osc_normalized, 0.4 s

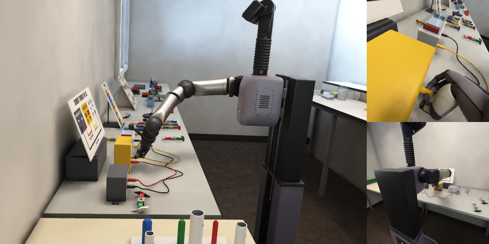R 574 -45 36, 46 23 -86, -16 -93 -34, 0, tips 12 30 90, 16 48 91, 6 37 53, -8 34 48. Base. Camera 521 1433 568, -10 -97 -23, -99 9 6

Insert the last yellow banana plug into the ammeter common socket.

[-0.063, -0.011, 0.044, 0.000, 0.000, 0.000, 0.89, -0.030, -0.112, 0.052, -0.019, 0.107, 0.054, 0.000, 0.000, 0.000, 0.000, -0.008, 0.009, 0.000, 0.000, 0.000]
